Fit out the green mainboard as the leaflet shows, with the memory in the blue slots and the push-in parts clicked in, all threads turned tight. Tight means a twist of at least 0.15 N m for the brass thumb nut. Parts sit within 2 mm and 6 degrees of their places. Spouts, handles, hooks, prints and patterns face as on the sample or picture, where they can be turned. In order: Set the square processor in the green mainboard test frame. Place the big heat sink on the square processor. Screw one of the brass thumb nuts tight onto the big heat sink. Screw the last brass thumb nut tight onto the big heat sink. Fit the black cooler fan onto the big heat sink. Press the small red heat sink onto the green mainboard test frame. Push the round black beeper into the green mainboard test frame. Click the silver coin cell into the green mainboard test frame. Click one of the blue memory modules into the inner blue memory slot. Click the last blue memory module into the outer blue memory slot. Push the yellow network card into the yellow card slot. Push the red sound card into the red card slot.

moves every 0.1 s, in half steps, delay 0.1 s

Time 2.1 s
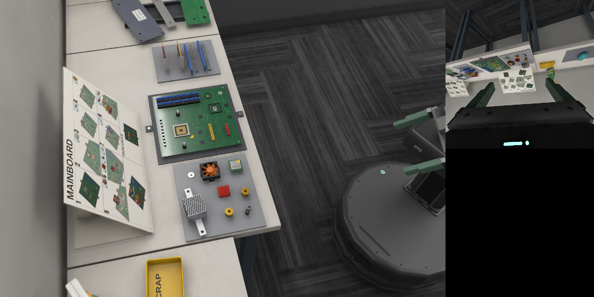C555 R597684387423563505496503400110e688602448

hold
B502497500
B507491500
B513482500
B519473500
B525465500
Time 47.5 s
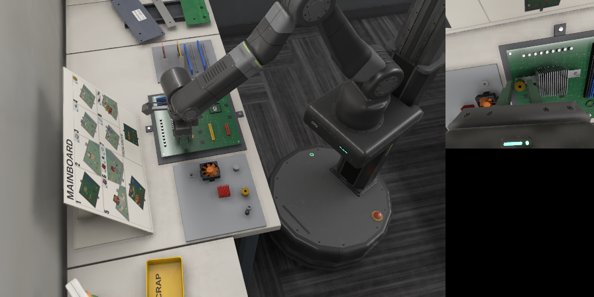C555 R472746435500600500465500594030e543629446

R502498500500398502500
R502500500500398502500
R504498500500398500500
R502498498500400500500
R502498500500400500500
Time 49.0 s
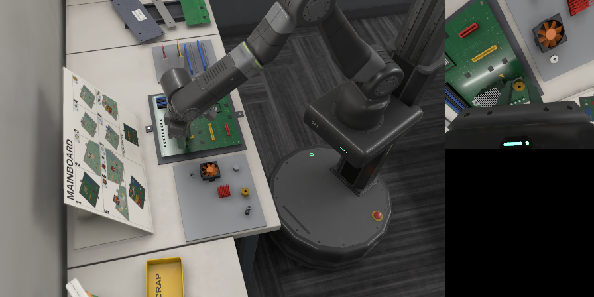C555 R472746435500600500483500401030e543629446

R502498500500500500484
hold
hold
hold
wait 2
R502498500500508500500
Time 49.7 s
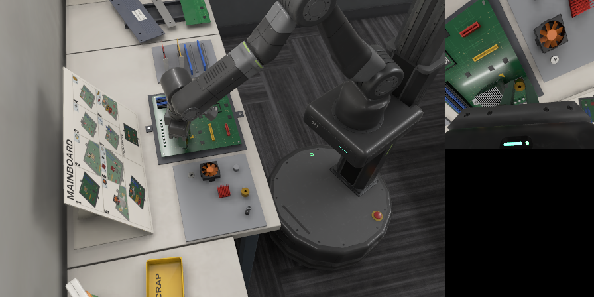C555 R472746435500600500483500401021e543629446

R502498500500544500490
R502498500500582500500
R502498498500598500500
R502498498500602500500
R502498498500602500500
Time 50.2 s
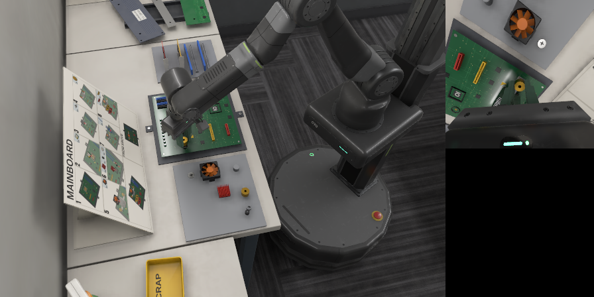C555 R472746435500600500429500430020e543629446

R502498498500602500500
R502498500500602500500
R502498500500602500500
R502498500500602500500
R502498498498602500500
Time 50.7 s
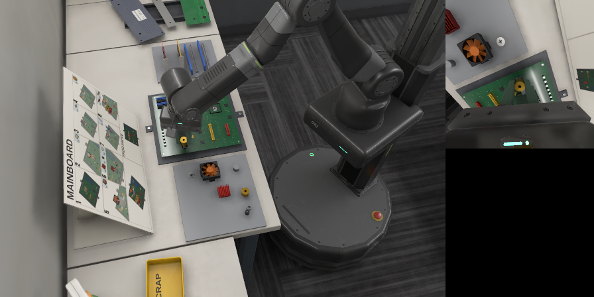C555 R472746435500600500405500530020e543629446

R502498498498602500500
R502498498500602500500
R502498498500602500500
R502498498500602500500
R502498500500602500500
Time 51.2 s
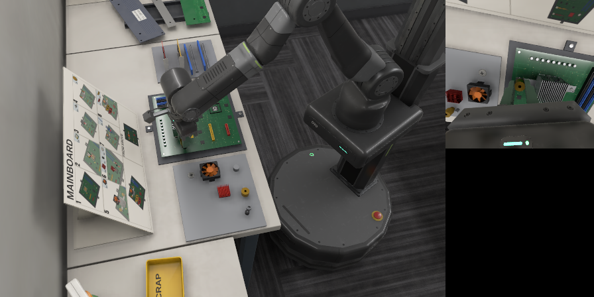C555 R472746435500600500463500593020e543629446

R502498500500602500500
R502498500500602500500
R502498498500602500500
R502498498500602500500
R502498498500602500500
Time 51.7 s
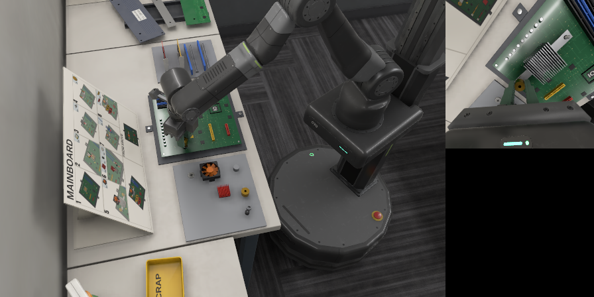C555 R472747435500600500565500576020e543629446

R502498498500602500500
R502498498500602500500
R502498500500602500500
R502498500500602500500
R502498498500602500500
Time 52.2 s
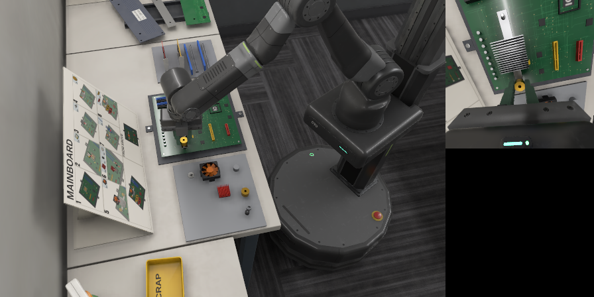C555 R472747435500600500599500489020e543629446

R502498498500602500500
R502498498500602500500
R502498498500594500500
R502498498500558500500
R502498500500520500500
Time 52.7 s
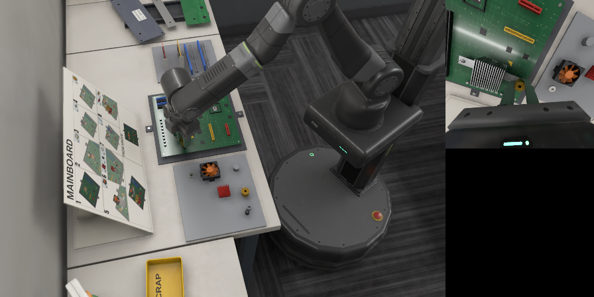C555 R472747435500600500558500419020e543629446

hold
hold
R502498498500500500510
hold
hold
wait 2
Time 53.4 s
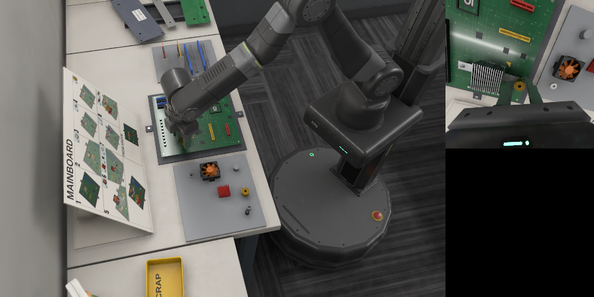C555 R472747435500600500557500418030e543629446

hold
R502500502500476500500
R502498502500434500500
R502498500500406500500
R504498499500400502500
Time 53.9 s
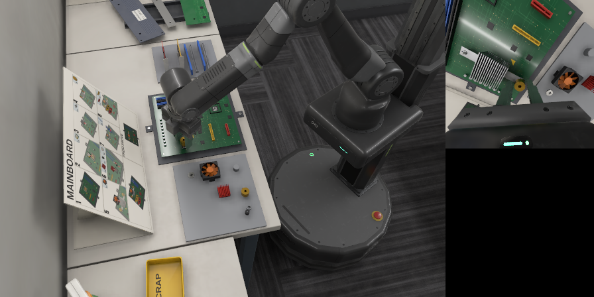C555 R472747435500600500581500441030e542629446

R504498500500398500500
R502498500500398500500
R500500500500398500500
R502498500500398500500
R502498500500398500500
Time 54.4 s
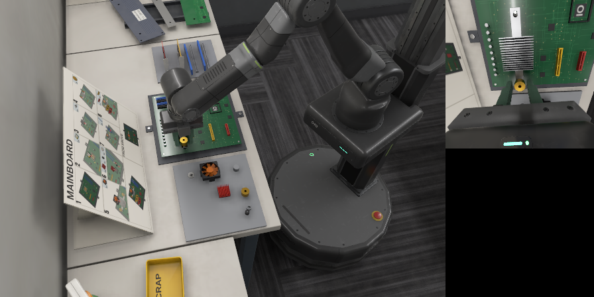C555 R472747435500600500590500543030e543629446

R502498500500398500500
R502498500500398500500
R502498500500398500500
R502498500500398500500
R502498500500398500500
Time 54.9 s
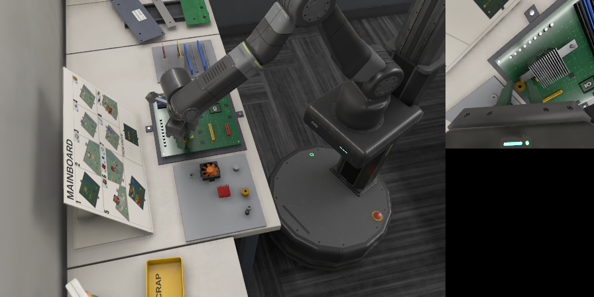C555 R472747435500600500514500599030e543629446

R504498500500398502500
R504500500500400502500
R502498500500400500500
R500498500500398500500
R502498500500398500500
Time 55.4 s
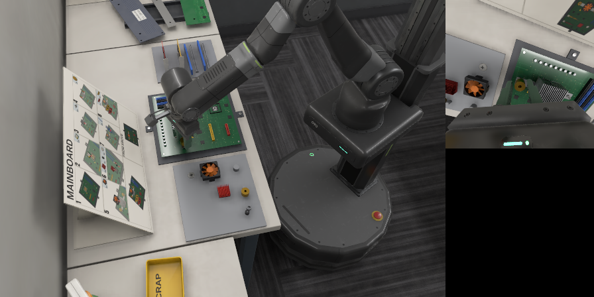C555 R472746435500600500433500574030e543629446

R504498500502398500500
R502498500500398500500
R502500498500398500500
R502500500500398502500
R502498500500398502500
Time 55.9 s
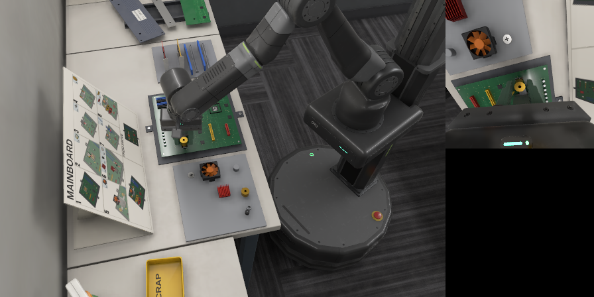C555 R472747435500600500401500485030e542629446

R502496500500398500500
R502498500500398500500
R502500500500398500500
R502498500500398500500
R502498500500422502500
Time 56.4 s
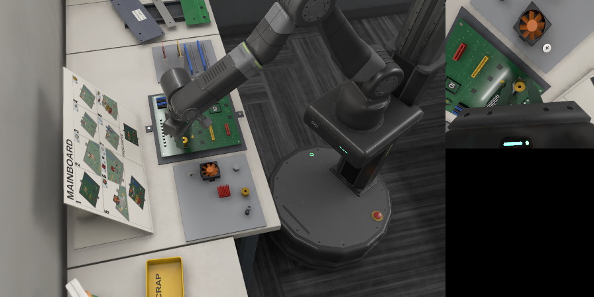C555 R472747435500600500467500406030e542629446

R502498500500464502500
hold
R502498500500500500500
R502498500500500500484
hold
hold
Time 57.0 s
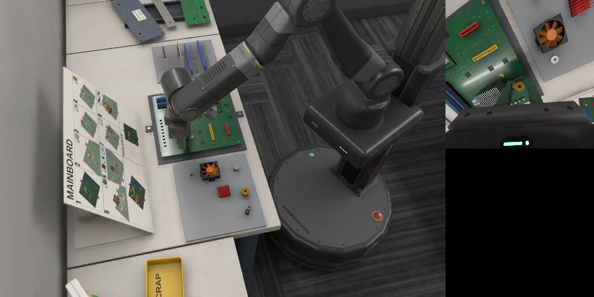C555 R472747435500600500483500402030e543629446

hold
hold
hold
R502500498500524500500
R502500498500566500490
R502500498500592500500
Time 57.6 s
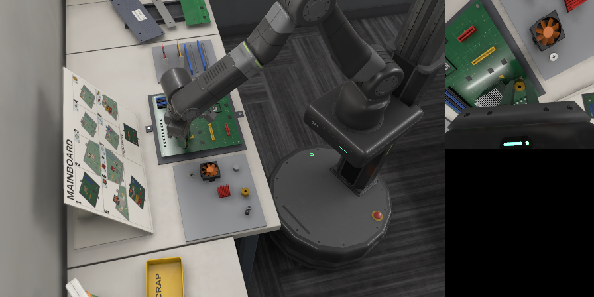C555 R472747435500600500460500408021e543629446

R502500498500600500500
R502500498500602500500
R502500498500604500500
R502500498500604500500
R502500498500602500500
